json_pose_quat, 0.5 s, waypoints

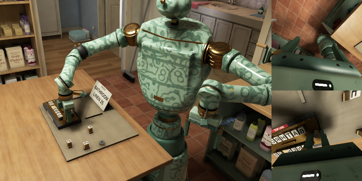R 496 -326 50, 0 0 -100, 47 88 0, 24. L 395 322 182, 0 0 -100, 0 -100 0, 110. Base. Camera 1166 506 799, -73 -47 -49, -56 83 4
{"right": {"position": [0.496, -0.326, 0.050], "rotation": [0.002, -0.241, -0.970, -0.001], "gripper": 0.024}, "left": {"position": [0.395, 0.322, 0.182], "rotation": [0.000, -1.000, 0.000, 0.000], "gripper": 0.110}, "base": [0.000, 0.000, 0.000]}

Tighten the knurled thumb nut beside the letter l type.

{"right": {"position": [0.495, -0.327, 0.049], "rotation": [0.004, -0.709, -0.705, 0.002], "gripper": 0.012}, "left": {"position": [0.396, 0.322, 0.182]}}
